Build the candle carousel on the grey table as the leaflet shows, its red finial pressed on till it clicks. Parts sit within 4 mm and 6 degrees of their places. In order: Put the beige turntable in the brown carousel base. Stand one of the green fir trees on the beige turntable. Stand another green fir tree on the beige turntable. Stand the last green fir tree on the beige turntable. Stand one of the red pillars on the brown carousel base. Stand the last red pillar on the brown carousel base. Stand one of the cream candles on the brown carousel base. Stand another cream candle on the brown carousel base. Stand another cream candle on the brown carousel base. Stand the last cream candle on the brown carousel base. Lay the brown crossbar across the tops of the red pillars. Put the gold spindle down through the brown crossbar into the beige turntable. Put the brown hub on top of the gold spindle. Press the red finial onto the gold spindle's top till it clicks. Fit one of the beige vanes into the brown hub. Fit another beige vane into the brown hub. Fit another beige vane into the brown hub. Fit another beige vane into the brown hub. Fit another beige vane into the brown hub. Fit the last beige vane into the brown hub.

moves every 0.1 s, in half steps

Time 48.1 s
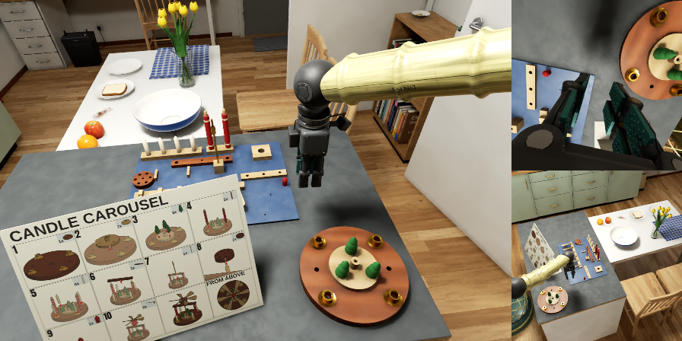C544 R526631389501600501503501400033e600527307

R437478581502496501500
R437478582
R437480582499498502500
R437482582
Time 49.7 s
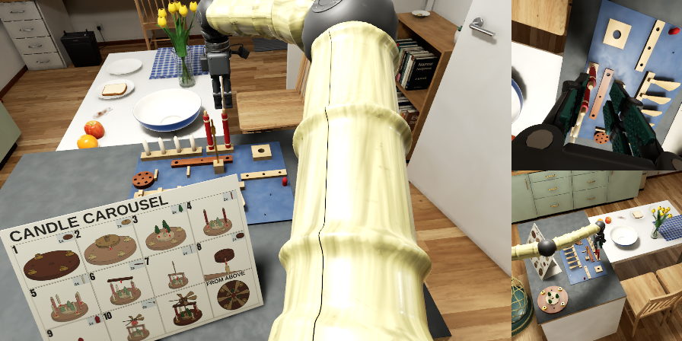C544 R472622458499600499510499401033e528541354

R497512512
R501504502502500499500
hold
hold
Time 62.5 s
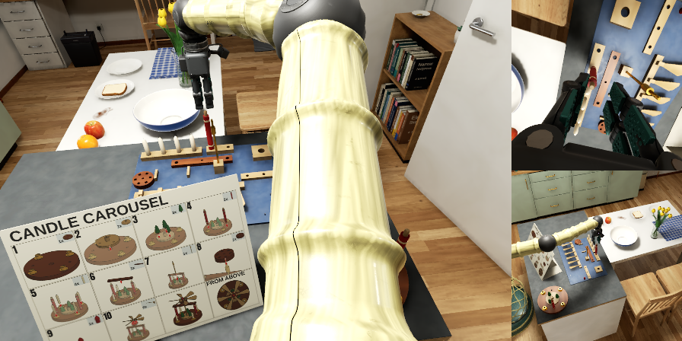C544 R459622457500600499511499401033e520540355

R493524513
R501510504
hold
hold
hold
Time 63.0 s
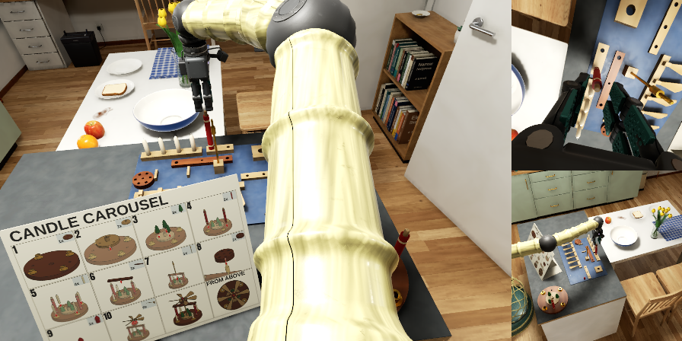C544 R458624458500600500511500401033e517543356

hold
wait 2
R502500499
hold
R500498500
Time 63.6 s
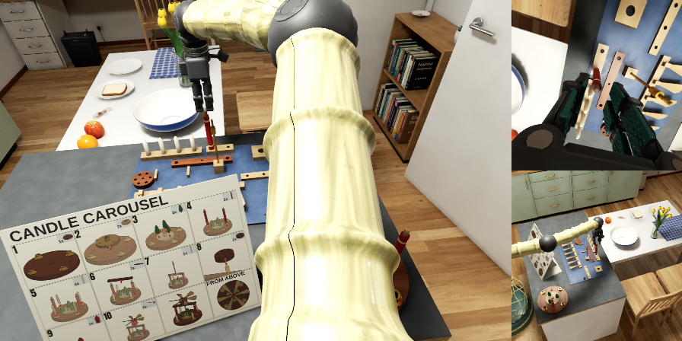C544 R459624458500600500511500401033e518543356

hold
R498504499
R499520498
R499536498
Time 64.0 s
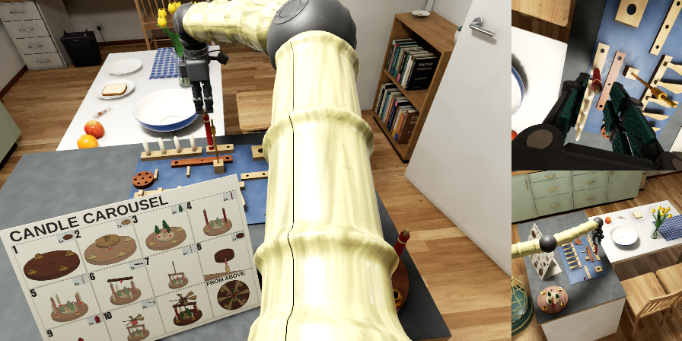C544 R458627458500600500511500401033e518544356

R500546500
R500548500
R498546499
R498536499
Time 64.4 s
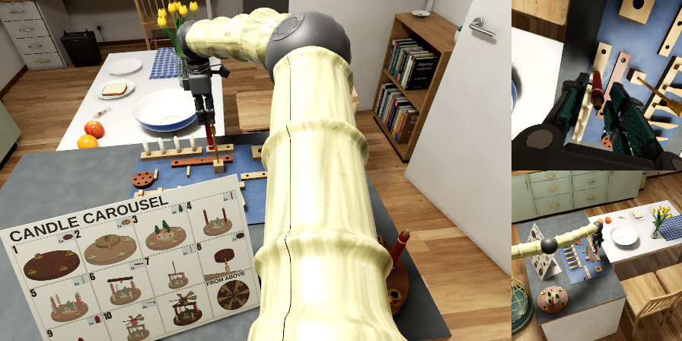C544 R458637458500600500511500401033e517549357

R501530498
R501522498
hold
hold
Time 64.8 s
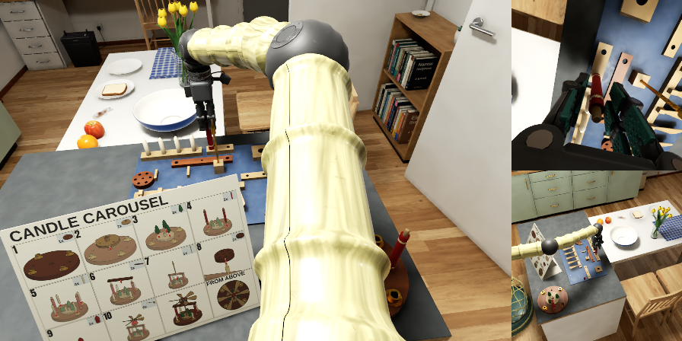C544 R458641458500600500511500401033e517552357

R498498499500500500477
hold
hold
R500500500
hold
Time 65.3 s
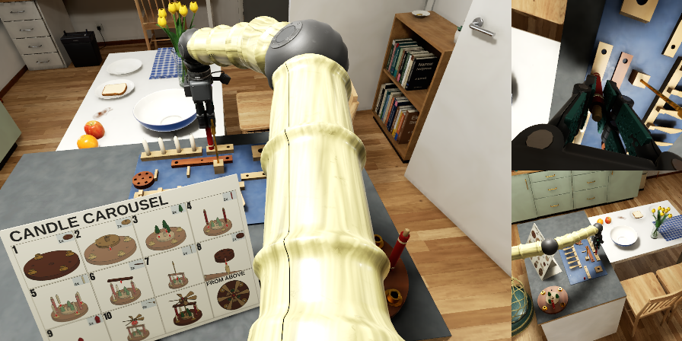C544 R458641458499600500511500401014e517552357

R500500500501500498496
R500500500501500498505
hold
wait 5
R498500499
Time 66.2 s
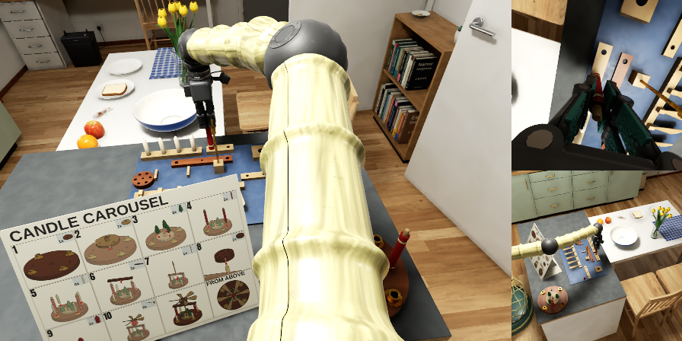C544 R458641458500600500511500401014e516552357

hold
hold
R498498499
R498480499e499484498
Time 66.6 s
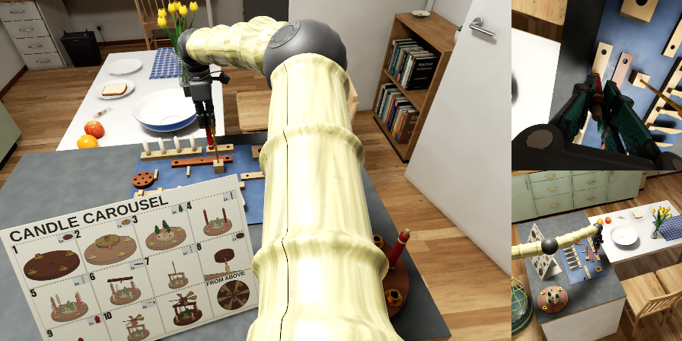C544 R458641458500600500511500401014e516552357

R501456498e506470493
R506430493e515456491
R516420486e531448485
R536418472e555438479
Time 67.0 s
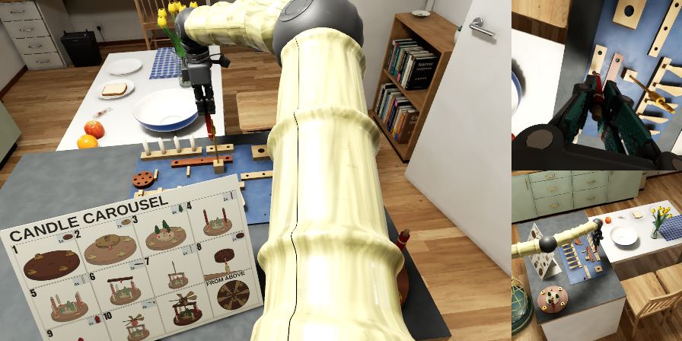C544 R461626456500600501510501401014e520543356

R555428457499502502500e580432472
R571442444
R577458436498502499500
R576474431498504499500
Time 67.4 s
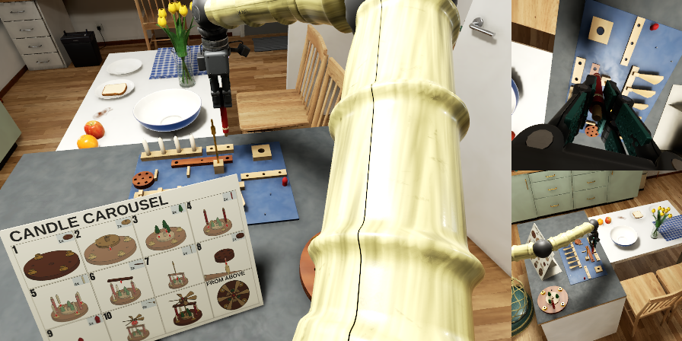C544 R476614443500600502509502400014e540529348

R575482427
R576488423498502499500
R574494418
R570500417498502499500
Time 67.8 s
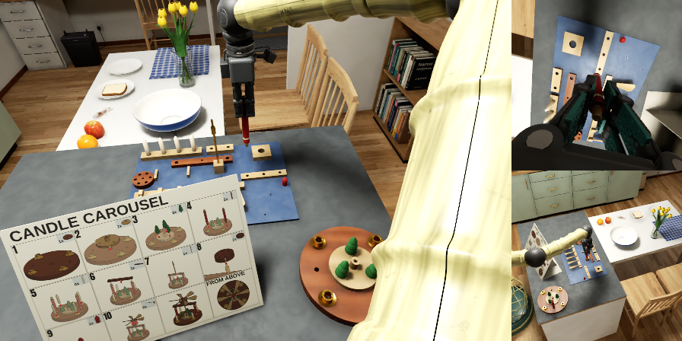C544 R492612426500600502507502400014e561521337

R568504417498504499500
R566508414
R563508411498502499500
R560512408498504499500
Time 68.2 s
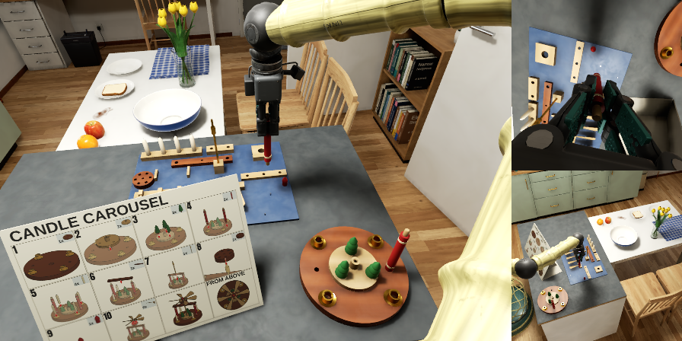C544 R506614407500600502505502400014e580519323

R554514407
R551518408496502499500
R549520408
R546522405498502499500
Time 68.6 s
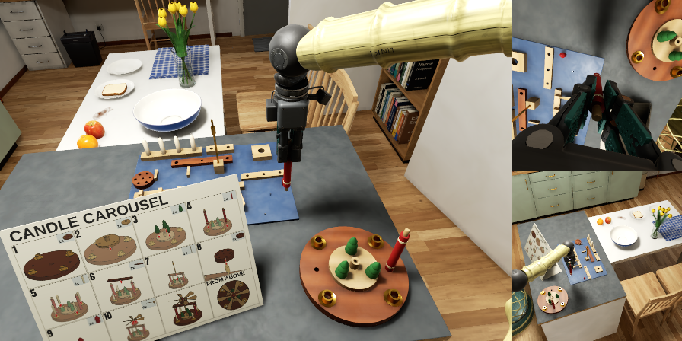C544 R517618387500600501504501400014e596520309

R543524402498504499500
R539526401
R536528402499502498500
R532532403
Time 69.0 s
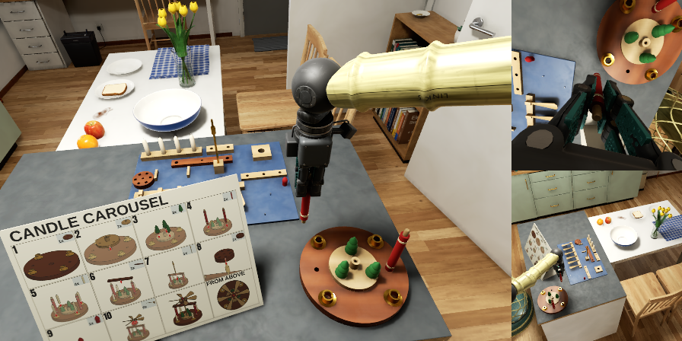C544 R525624366501600502501502400014e610525293

R530534404498502499500
R525536414
R520538425498502499500
R512534447
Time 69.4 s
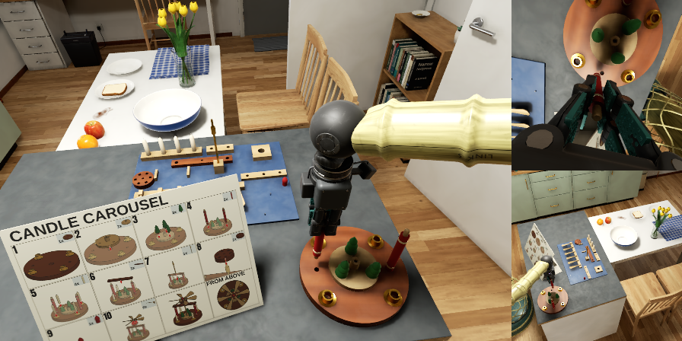C544 R530632348500600501500501400014e620535280

R503528472
R501516488
R499504496500502500500
hold
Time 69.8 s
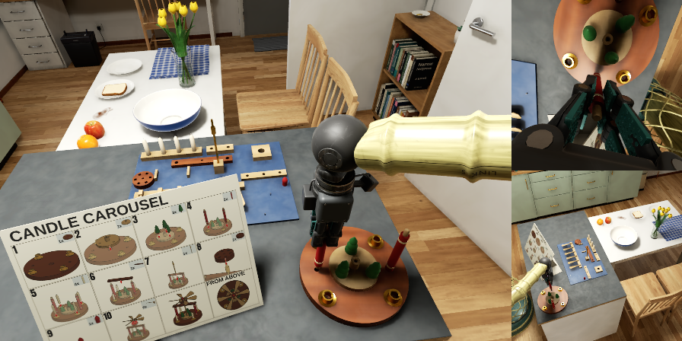C544 R531635346500600501499501400014e622538278

hold
R498500501
R498504501
R498506501
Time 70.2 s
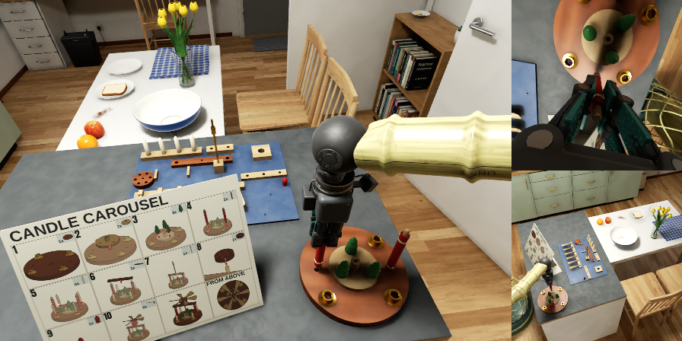C544 R531635346501600501499501400014e622538278

R498508501
R498510499
R498510499
R498510499
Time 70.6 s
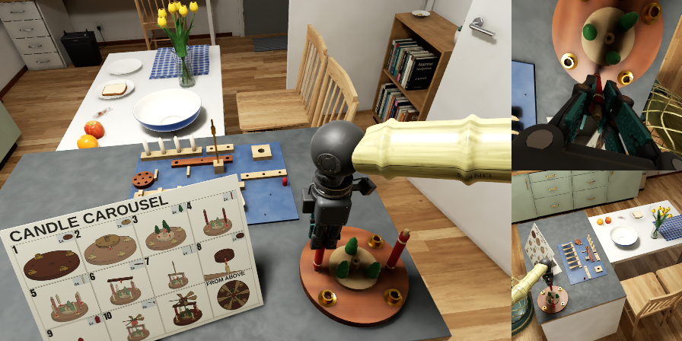C544 R530638346501600501499501400014e621538279

R500510500
R500510500
R498508499
R498508499
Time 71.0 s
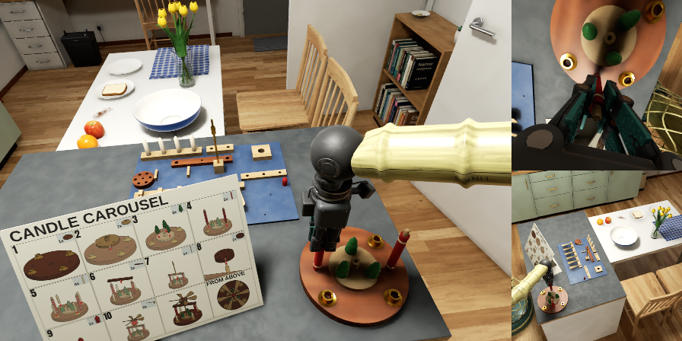C544 R530640346500600501499501400013e621538280

R498510499
R500510500
hold
hold
R498500499
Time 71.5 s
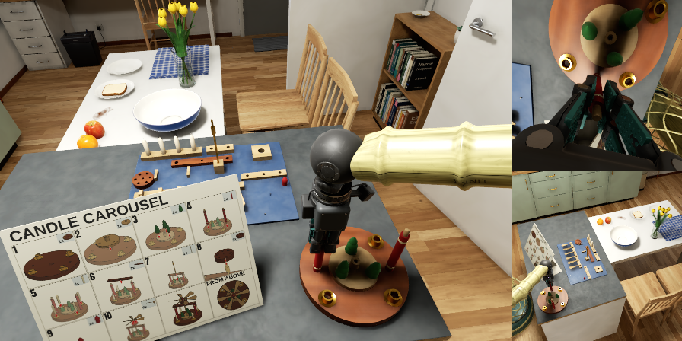C544 R531641346500600501499501400014e621538281

hold
R498500499500500500519
hold
hold
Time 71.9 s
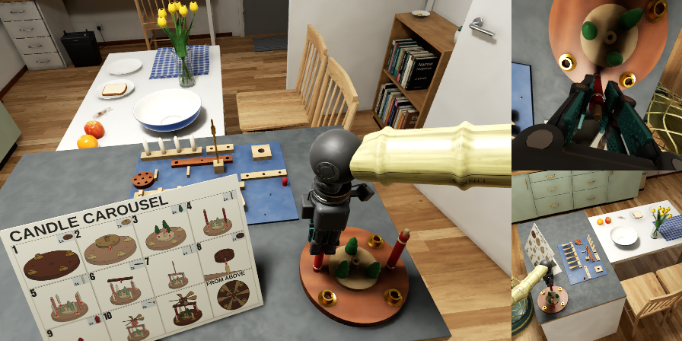C544 R530641346501600501499501400028e620538281

hold
hold
hold
hold
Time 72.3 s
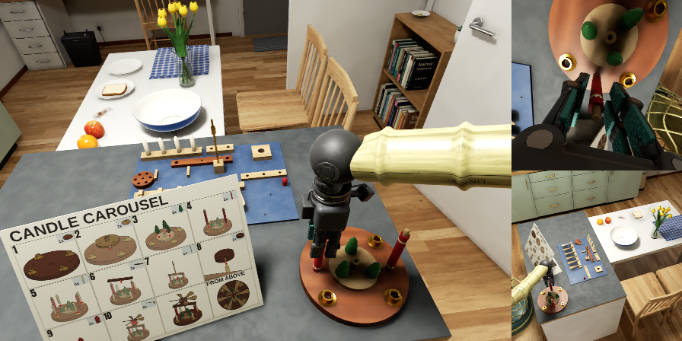C544 R530642346500600501499501400033e620538281

hold
hold
hold
hold
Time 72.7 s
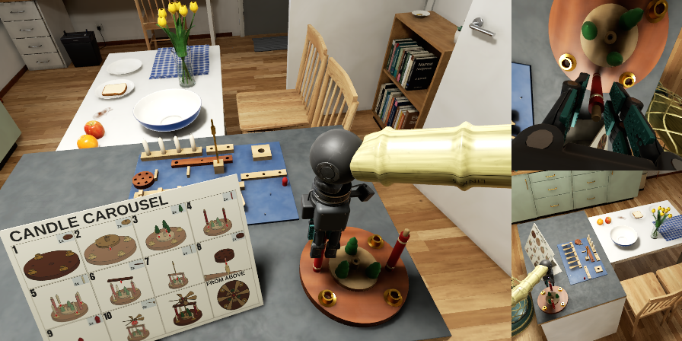C544 R530641346500600501499501400033e620538281

hold
hold
R498478499
R498458499
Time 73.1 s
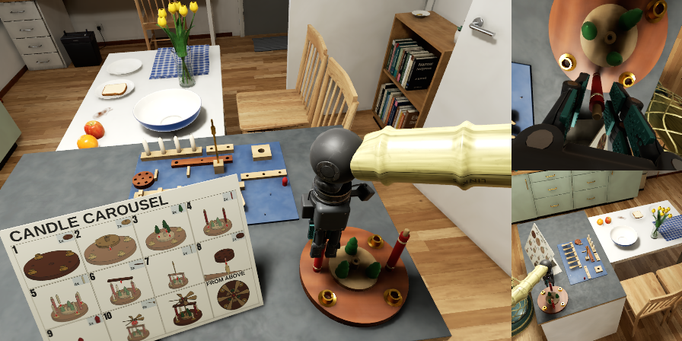C544 R530640346500600501499501400033e621538280

R499446498
R498440499
R491428512
R479418525498498499500
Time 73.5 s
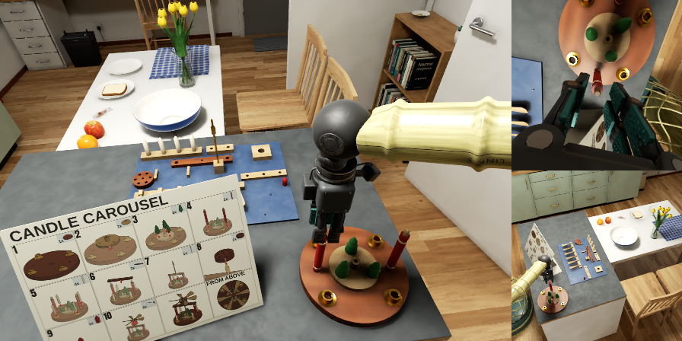C544 R530626347500600501499501400033e621535277

R461426546
R445438566500498500500
R436452576500498500500e434440576
R435462582500498500500
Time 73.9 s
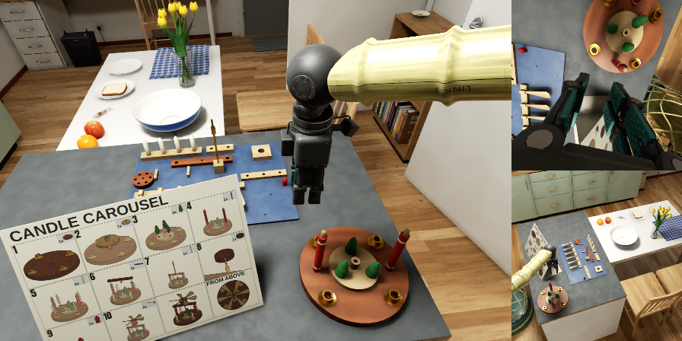C544 R519612360500600501501501400033e610521289

R434472584500498500500
R432478585502498501500
R432482585502498501500
R431486587502496501497
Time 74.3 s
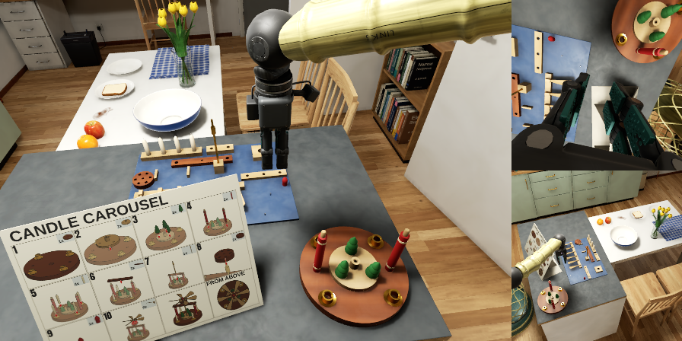C544 R505606379501600500502500400033e593512306

R431492587
R431494587502498501500
R431498587501498502500
R431502587502498501500
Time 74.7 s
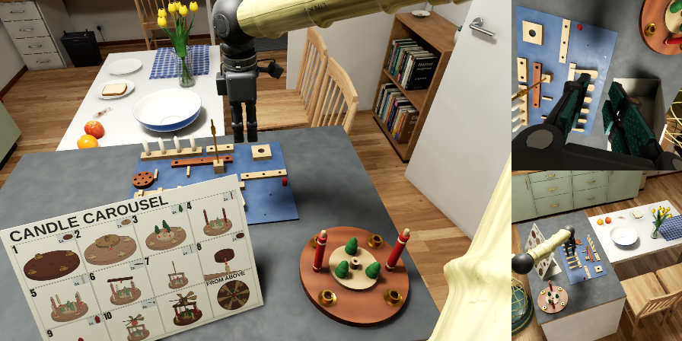C544 R490605398500600500505500400030e575510322

R431504587502498501500
R434508586502496501500
R433512588
R434516586502498501500
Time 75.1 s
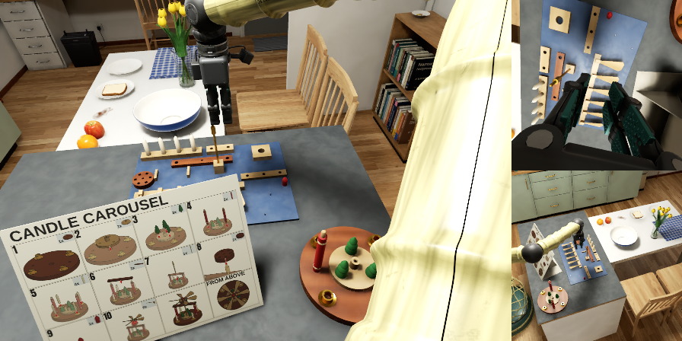C544 R475606417500600500507500400030e556514336

R434520586502498501500
R436526584502498501500
R436532584502498501500
R436538584
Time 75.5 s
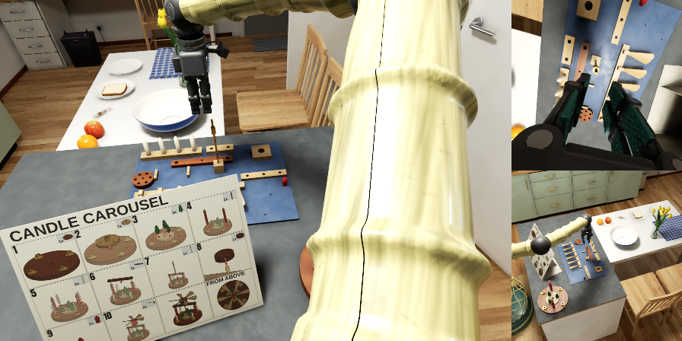C544 R460611435500600499508499400030e536524347

R439548581504498499500
R443558576504496499500
R451572566
R463584554
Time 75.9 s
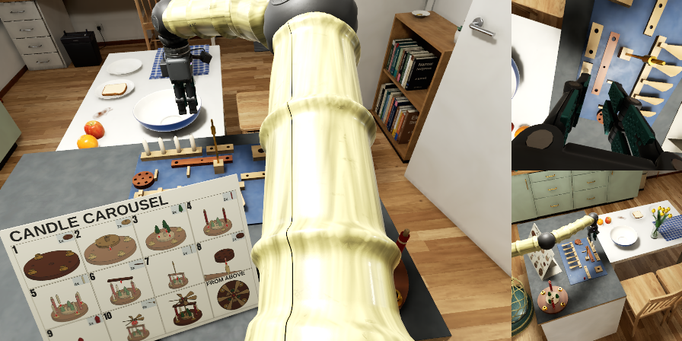C544 R447623451500600499510499401030e514540355

R479590534
R492586516
R502568507e488536505
R504546501e495518503
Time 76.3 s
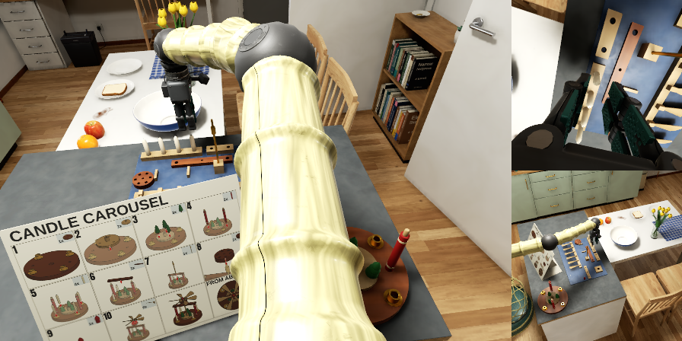C544 R443641456500600500510500401030e506553358

R504522499
hold
R502498501
hold
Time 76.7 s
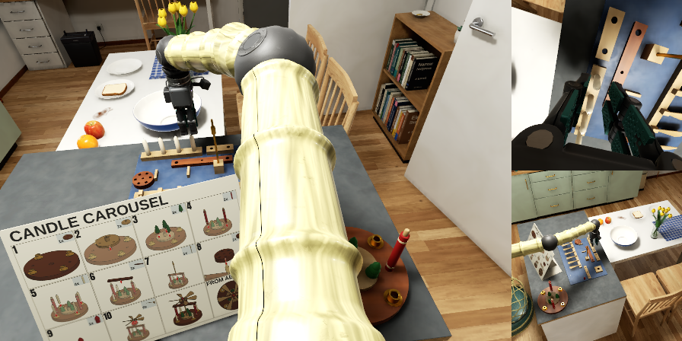C544 R444644456500600500510500401030e506554358

R500502500
R500520500
R500538500
R500548500
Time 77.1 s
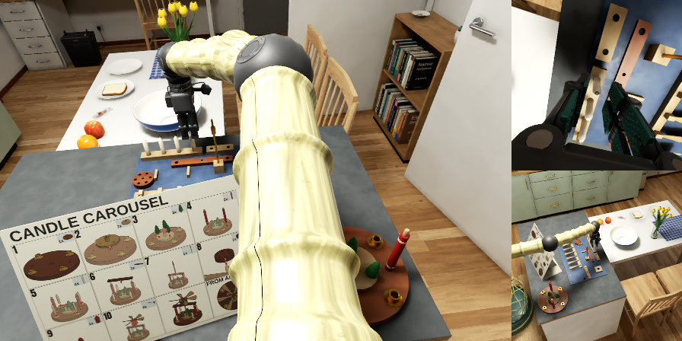C544 R444649456500600500510500401030e505557359

R498548499
R499540498
R500526500
R500514500
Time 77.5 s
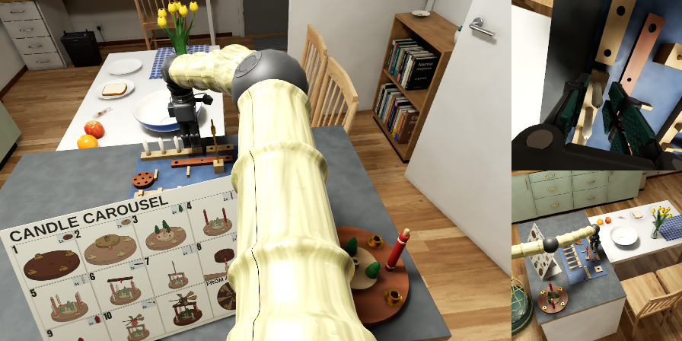C544 R444657456500600500510500401030e504562359

hold
hold
R501498498500500500477
hold
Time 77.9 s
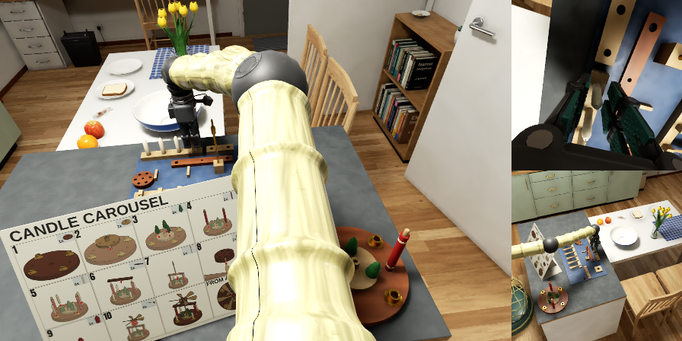C544 R444658456500600500510500401018e504563359

hold
hold
hold
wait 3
R498478499
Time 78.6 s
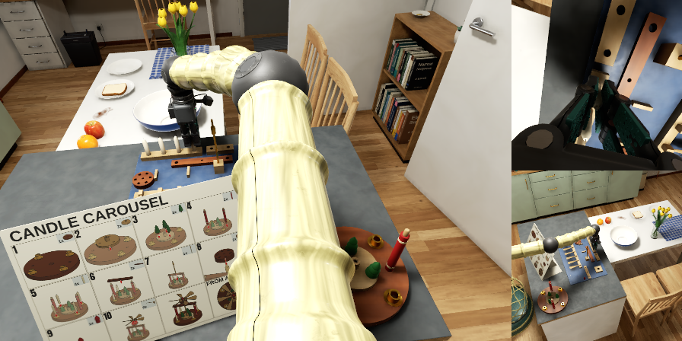C544 R444657456500600500510500401008e504563359

R500456500
R502430499
R509416496
R531410492
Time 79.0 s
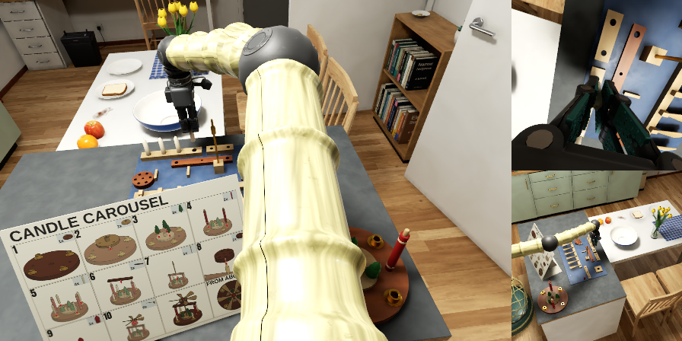C544 R445644456500600501510501401008e507554358

R554418483e561430487
R573428476
R580440470
R590450466498502499500
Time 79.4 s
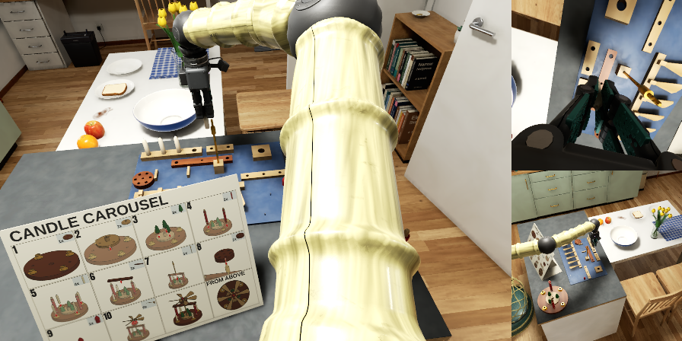C544 R459628451500600501510501401008e524539354

R593458463
R593462461498502499500
R592466456
R591472452498502499500
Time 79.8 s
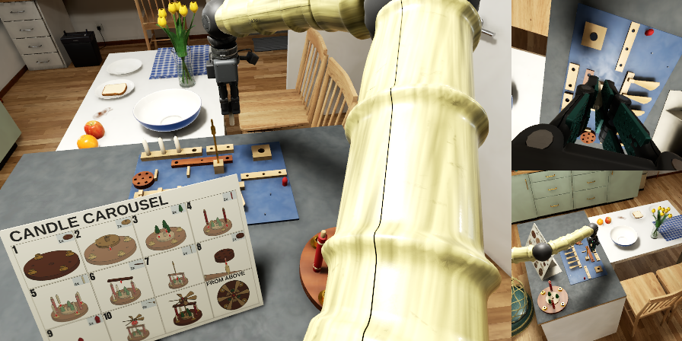C544 R482618441500600501509501400008e545530347

R590476449
R591478448498502499500e586470450
R590480443
R586482440498502499500
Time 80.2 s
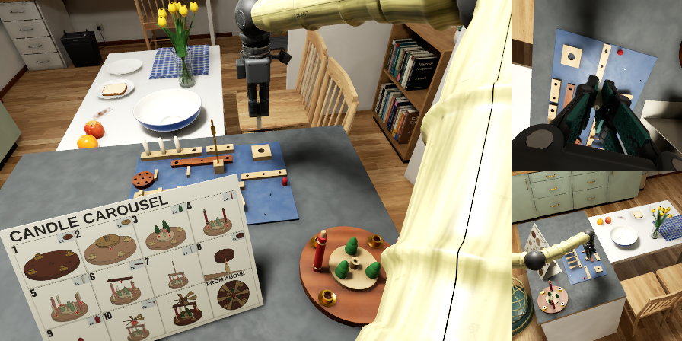C544 R501614429500600501507501400008e565523335

R585486436498504499500
R584488433
R581490430
R577492427498502499500
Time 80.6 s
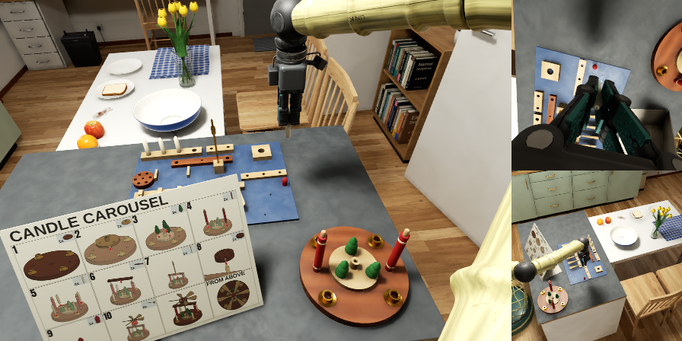C544 R519611414500600501506501400008e584521321

R574494424
R574498423498502499500
R571500420
R568502415500502500500
